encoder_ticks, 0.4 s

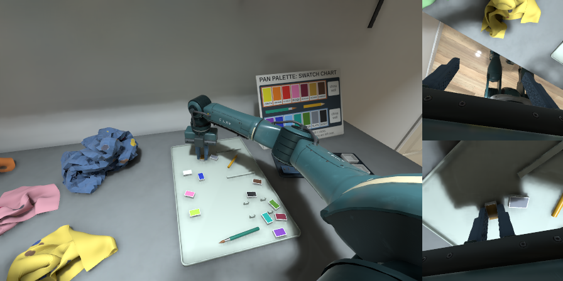R joints 67 33 -63 63 -114 94 64, 580 -279 19, -1 -1 -100, -63 -77 1, 18. L joints -17 128 50 130 134 -86 61, 283 210 283, 0 0 -100, 0 -100 0, 110. Torso joints 335. Base. Head -30 36. Camera 105 -44 479, 70 -40 -59, -50 -87 0
2814,2429,1337,2768,756,3122,2774,18,1850,3503,2620,3523,3578,1074,2737,110,335,0,0,2048,1707,2458

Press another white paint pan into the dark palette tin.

2827,2454,1345,2803,769,3150,2781,9,1850,3504,2621,3523,3578,1074,2738,110,335,0,0,2048,1707,2458
